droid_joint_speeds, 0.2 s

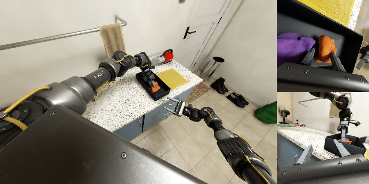R joints 41 14 -48 44 -63 48 158, 539 -10 314, 0 100 9, 93 -3 38, 70. L joints 81 8 -124 31 -43 47 -79, 686 157 293, -2 -46 -89, -52 -75 41, 52. Torso joints 813. Base. Head 25 52. Camera 118 31 915, 56 26 -79, 42 -91 0

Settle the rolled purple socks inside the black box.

[0.01, 0.00, -0.02, -0.02, 0.00, 0.02, -0.01, 0.37, -0.02, -0.01, 0.26, -0.02, -0.31, -0.30, -0.27, 0.53, 0.000, 0.000, 0.000, 0.00, 0.00, 0.00]
